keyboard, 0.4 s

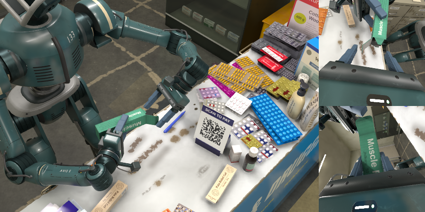R -83 907 767, 28 -1 96, 0 100 1, 47. L 10 907 810, -63 70 -33, -46 0 89, 81. Base. Camera 1955, 2 73 68, 100 -3 0

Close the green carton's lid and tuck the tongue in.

R> x3 L> a8 w10 x39
